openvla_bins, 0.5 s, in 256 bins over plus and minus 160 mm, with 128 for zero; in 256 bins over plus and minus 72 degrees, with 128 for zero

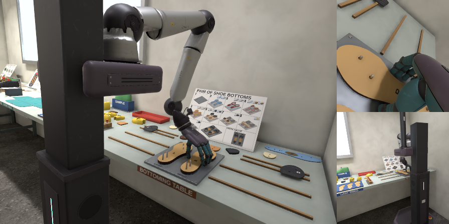R 122 191 776, -1 97 25, 84 14 -52, 65, tips 16 6 125, 21 87 126, 4 85 125, -12 85 121, -28 85 109. Base. Camera 378, 7 -97 -23

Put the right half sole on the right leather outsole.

130 104 123 128 128 128 173 128 129 128 128 127 128 128 128 128 128 128 128 128 130 128 128 128 128
